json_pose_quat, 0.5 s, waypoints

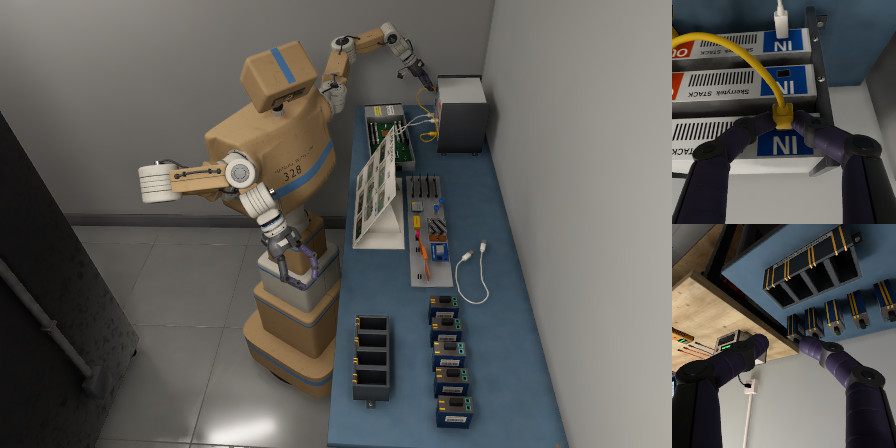R 431 -417 325, 56 -5 -83, 9 100 0, 25, tips 0 -21 146, 0 21 146. L 168 807 206, 55 29 -79, -48 88 -1, 9, tips 0 13 145, 0 -13 146. Base. Camera 966 -975 1248, -44 57 -69, 82 57 -6
{"right": {"position": [0.431, -0.417, 0.325], "rotation": [0.295, 0.043, 0.954, -0.015], "gripper": 0.025, "thumb": [0.000, -0.021, 0.146], "index": [0.000, 0.021, 0.146]}, "left": {"position": [0.168, 0.807, 0.206], "rotation": [0.318, -0.234, 0.915, 0.077], "gripper": 0.009, "thumb": [0.000, 0.013, 0.145], "index": [0.000, -0.013, 0.146]}, "base": [0.000, 0.000, 0.000]}

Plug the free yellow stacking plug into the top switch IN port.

{"right": {"position": [0.430, -0.418, 0.325], "index": [0.000, 0.021, 0.147]}, "left": {"position": [0.179, 0.813, 0.207], "rotation": [0.320, -0.233, 0.915, 0.078], "gripper": 0.000, "thumb": [0.000, -0.010, 0.133], "index": [0.000, 0.020, 0.126]}}
